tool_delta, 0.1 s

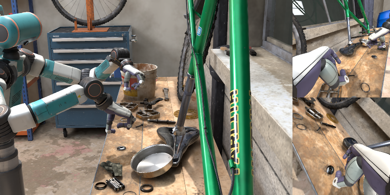R -105 537 1303, 2 100 1, 91 -2 42, 23, tips 16 19 106, 16 77 105, 6 36 86, -9 31 78, -18 32 70. L -68 463 1597, -7 85 -52, -81 25 53, 7, tips 18 -29 104, 18 -65 105, 6 -37 87, -9 -31 78, -18 -32 70. Camera 607, -1 29 96, 100 2 0

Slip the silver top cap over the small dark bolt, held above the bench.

R500500508500500500501t500500500i500500500m499500500r500500499l500500501 L500481531490486508500t500500500i500499500m500500500r500500500l500500500
